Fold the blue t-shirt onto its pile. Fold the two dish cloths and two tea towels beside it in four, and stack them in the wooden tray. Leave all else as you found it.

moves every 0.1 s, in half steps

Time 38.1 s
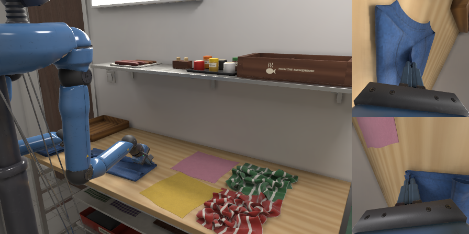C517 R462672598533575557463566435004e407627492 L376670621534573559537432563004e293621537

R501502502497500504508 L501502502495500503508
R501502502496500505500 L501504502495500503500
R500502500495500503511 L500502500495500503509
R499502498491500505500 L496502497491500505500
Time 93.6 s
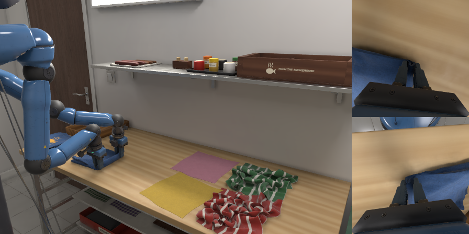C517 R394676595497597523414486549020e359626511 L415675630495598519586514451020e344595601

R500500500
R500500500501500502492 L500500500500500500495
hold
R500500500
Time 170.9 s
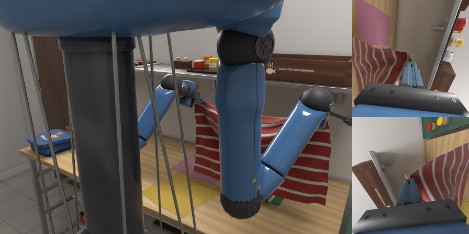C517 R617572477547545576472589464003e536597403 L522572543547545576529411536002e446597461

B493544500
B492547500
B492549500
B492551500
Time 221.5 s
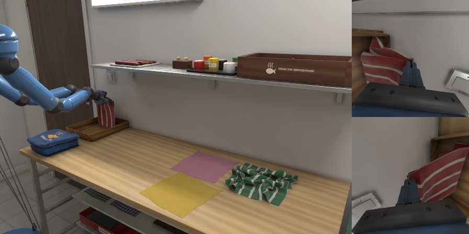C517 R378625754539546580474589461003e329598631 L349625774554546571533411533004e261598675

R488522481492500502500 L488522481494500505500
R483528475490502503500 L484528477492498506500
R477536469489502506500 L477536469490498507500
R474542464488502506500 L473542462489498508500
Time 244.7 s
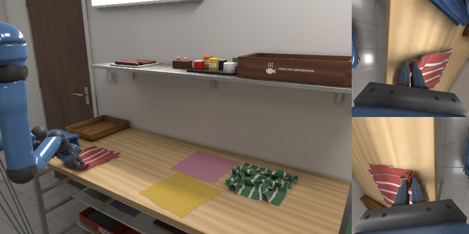C517 R371672594527585544450552430017e356622488 L342672614528585544549448570010e255622550

hold
hold
hold
hold
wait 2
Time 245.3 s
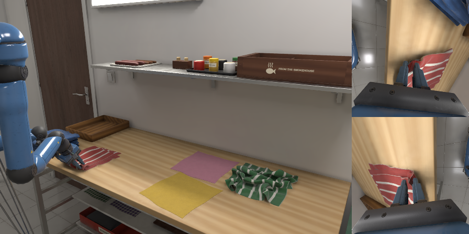C517 R371672594527585544451552430017e356622488 L342672613528585544549448570017e255622550

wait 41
R500500500500500500506 L499500498500500500506
R499500498
R498500496500500500512 L496500497500500500512
R495498494 L495500496
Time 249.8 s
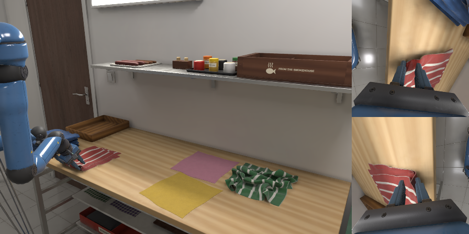C517 R371673593527585544450552430029e356622487 L341673613528585544549448570027e254622550

R493498490498500501500 L495498491498500501500
R490498485496500502500 L490496485497500504500
R487494480495500503500 L485494481497500504500
R484490479495500503500 L487490480495500503500
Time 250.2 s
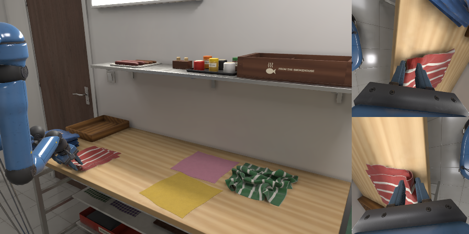C517 R368671590526587542450549429029e356622485 L339672610526587542550450571029e252622549

R487488484495500503503 L488488481495500503503
R493482490495500503500 L492482488495500503500
R497476495493500504505 L497476495493500504505
R500468500494500505500 L500468500491500505500
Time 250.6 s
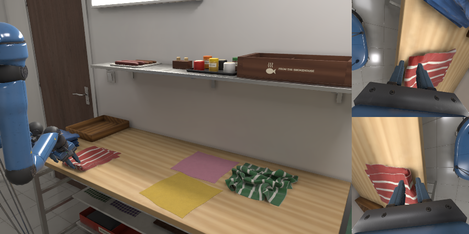C517 R366667587524589538449545427034e356622485 L337667607524589538552455573034e252622549

R501462502494500505506 L501462502492500506500
R501454502491500505500 L501454502494500505500
R500452500491500505500 L501452502493500504500
R500470500 L500470500
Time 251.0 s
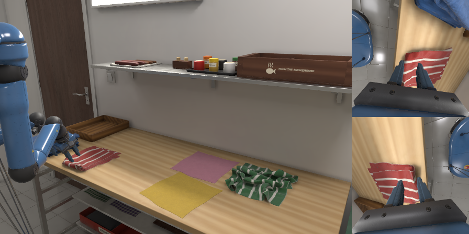C517 R367657588520592533447539425036e356622490 L338657608521592533553461575034e256622551

R500490500 L500490500498500501503
hold
hold
hold
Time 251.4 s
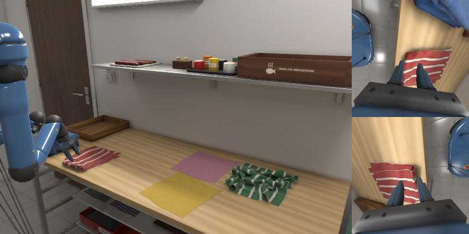C517 R367657588520592533447539425036e356623491 L338657608521592533553461575037e257622551

hold
hold
hold
R504500495 L505500504501504502500
R508500494500502500500 L507502510499510503500
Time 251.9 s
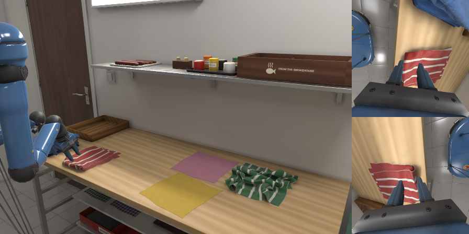C517 R367657587520592533447539425036e356622491 L338657608521592532555462574037e258622552

R512498489 L511504512498516505500
R515498485499504503503 L515504517499522507500
R519498481499504503500 L520506521497528508500
R523498479501504502504 L524506524497534508500
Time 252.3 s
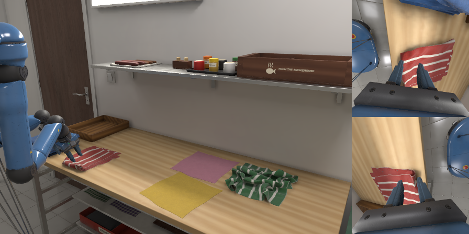C517 R371656584520593532444538426040e355622488 L342659612521594527570466563037e263623554

R523498479501506502500 L525506526498536510500
R522498477499506503500 L523508526498534510500
R524498476499506503500 L523508526498534510500
R524498476501506502500 L523506526497536511503
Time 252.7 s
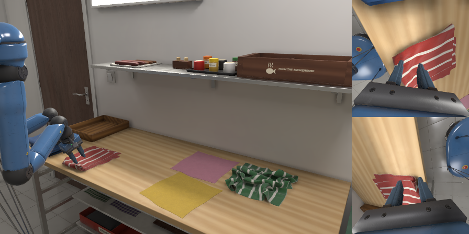C517 R376656579519593531440537429040e354622484 L347660618520596519587473541037e271622560

R522498477501506502500 L523506526497534511500
R525496478501506502503 L523508526498534510500
R525496478499506503500 L522508525497534508500
R522498477499504503504 L522506525497534508500
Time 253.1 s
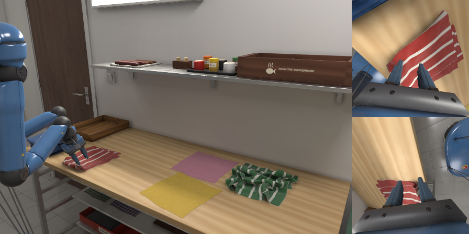C517 R381655574519593531436535432042e352621481 L352662624517598512597481517040e280621567

R522498477500504500500 L523506526498536510500
R524498476501506502500 L523506526498536510500
R524498476499506503500 L521506527498534510500
R525496478499506503500 L521508527497534511500
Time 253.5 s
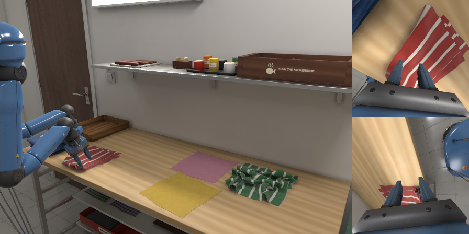C517 R387655569519594530433534434044e349620479 L357664630512599506599489490040e288617575

R523496479501506502500 L521508527497534511500
R522498477501506502503 L523506526498534510500
R524498476498506501500 L523506526498534510500
R522498477499506503504 L520506526497534508500
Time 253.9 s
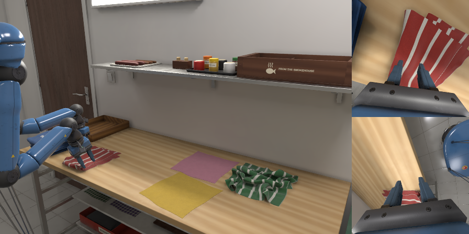C517 R392655564518594529430533437044e346620478 L362666636505600502593496464040e297612583

R519498481 L516504523499530507500
R517498485500504500500 L515504519499524507503
R512498489 L512502514498518505500
R509498491500502500500 L507500510499514503500
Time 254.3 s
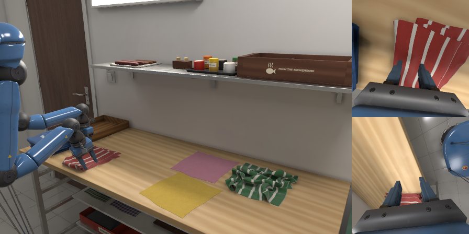C517 R395654561518594529428533439048e343620478 L365667640500600500586500450043e304607588

L503500505
hold
R500500500
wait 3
B501498500
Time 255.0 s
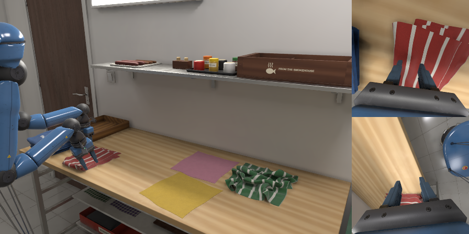C517 R396654560518594529428533439048e343620478 L366667641500600500585500447043e304606589

B507490500
L502500499 B516480500
B523471500
R513506502499500503500 B528464500
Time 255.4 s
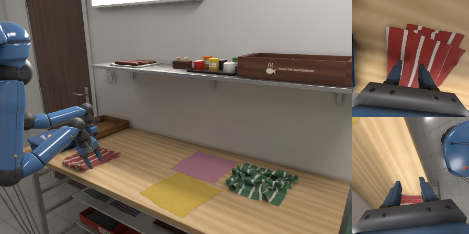C517 R404654561519594529428533439048e353620479 L374666641501600500585499447043e314606590

B532460499
B533460499
B530463500
B525468501
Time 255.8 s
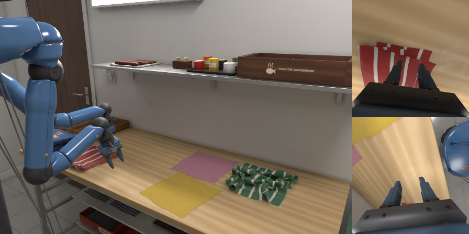C517 R429655564518594529427532439048e375620482 L399667644500600500585500447043e337606592

B519476500
B512485500
B505494500
hold
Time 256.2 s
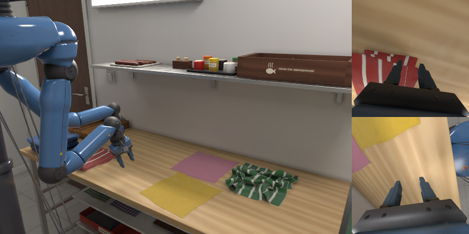C517 R439655565518594529427532439048e385620483 L409667645500600500585500447043e347606594

hold
L494504501 B500499500
L498512501
L501520502
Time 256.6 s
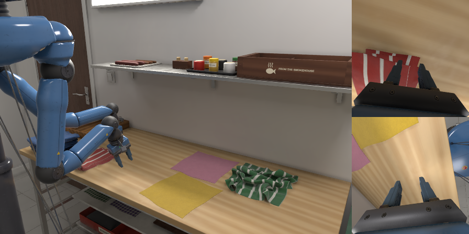C517 R437654564518594529428533439048e385620483 L407668645500600500585500447043e346606593

L497524504
L491526505
L490526503
L494522501
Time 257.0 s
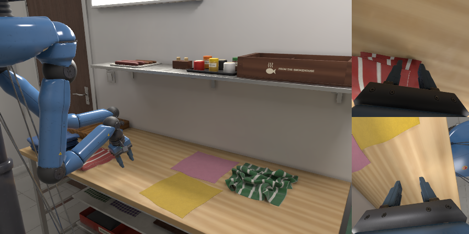C517 R438654564518594529427532439048e385620483 L407673646500600500585500447043e346606594

L498518501
L500514500
L503510501
L502508499
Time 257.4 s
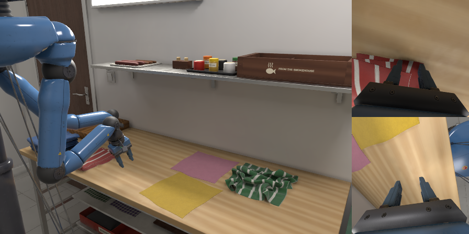C517 R438654564518594529427532439048e385620483 L406677646500600500585500447043e346606594

L500504500500500500497
hold
L500504500499500498500
L500504500499500498496
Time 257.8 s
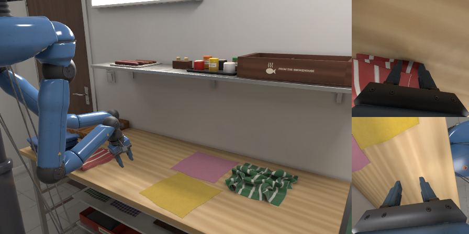C517 R438654564518594529427533439048e385620483 L406677646500600500585500447043e347606594

L499504498500500500508
hold
L499504498499500498500
hold
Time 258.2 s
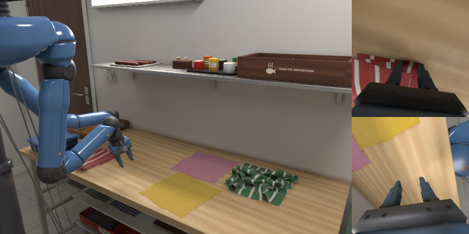C517 R438654564518594529427532439048e385620483 L406677646500600500585500447039e346606594

hold
hold
hold
L499498498500500500497
L501494497501500502500
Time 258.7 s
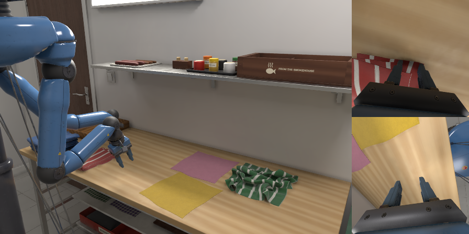C517 R438654564518594529427532439048e385620483 L406677646500600500585500447041e346606594

L502494499
L504494500500500500495
hold
hold
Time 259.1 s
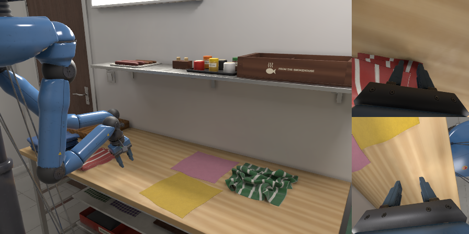C517 R438654564518594529427532439048e385620483 L407676646500600501585501447036e347606594

L502502499
L502504499
L500508500
L500510500
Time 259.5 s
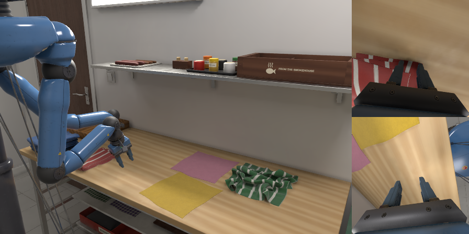C517 R438654565518594529427532439048e385620483 L407677646500600501585501447036e347606594

L500506500
hold
hold
L500506500500500500495
hold
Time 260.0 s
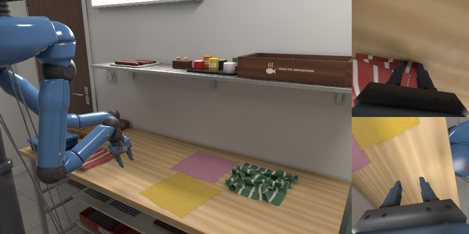C517 R438654564518594529427533439048e385620483 L407677646499600501585501447036e347605594

hold
hold
L500506500500500500495
hold
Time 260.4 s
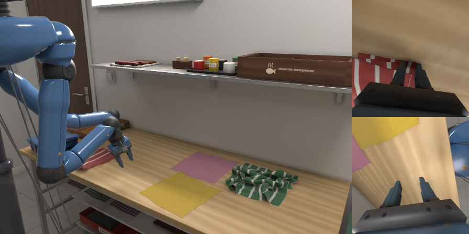C517 R438654564518594529427533439048e385620483 L407677646499600501585501447027e347605594

hold
L499506498499500498495
hold
hold
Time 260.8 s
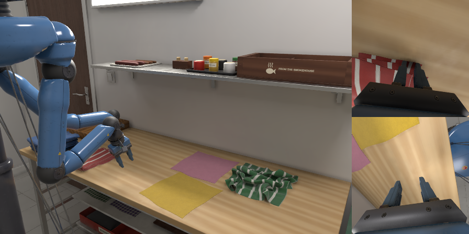C517 R438654564518594529427533439048e385620483 L407677646499600501585501447022e347605594

L499506498500500500495
hold
hold
L501506497500500500495
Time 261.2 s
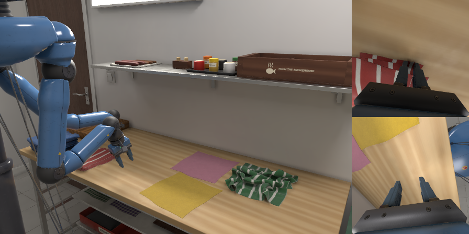C517 R438654564518594529427533439048e385620483 L407677646499600501585502447018e347605594

hold
hold
L499506498499500498496
hold
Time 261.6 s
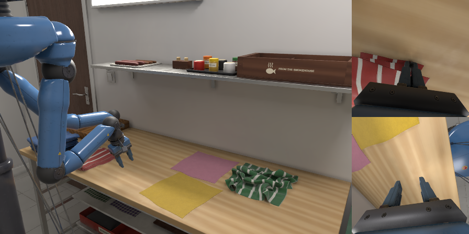C517 R438654564518594529427533439048e385620483 L407677646499600502585502447008e347606594

hold
L499506498498500501497
hold
L501506497500500500507
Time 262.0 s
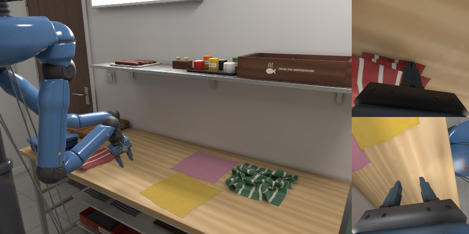C517 R438654564518594529427533439048e385620483 L407677646499600501585502447001e348605594

hold
hold
hold
hold
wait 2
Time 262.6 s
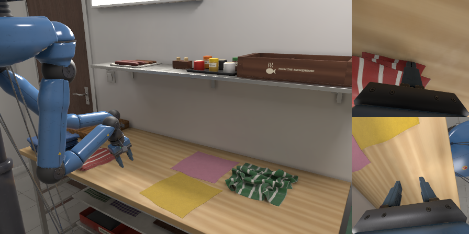C517 R438654564518594529427533439048e385620483 L407677646499600501585502447004e348605594

hold
L498506501499500498495
hold
hold
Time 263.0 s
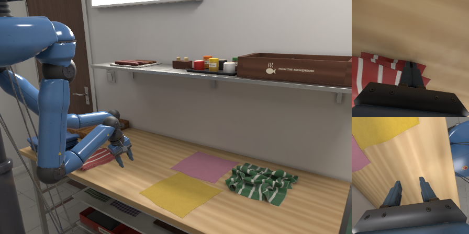C517 R438654564518594529427533439048e385620483 L407677646499600501585501447005e347605594

hold
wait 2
L499506498
hold
hold
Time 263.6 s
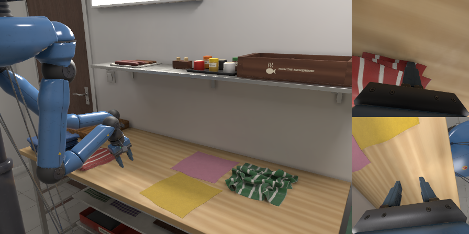C517 R438654564518594529427533439048e385620483 L407677646499600501585501447000e347605594

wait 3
L499498498500500500510
L501490497499500498512
L502484499
L502484499499500498524
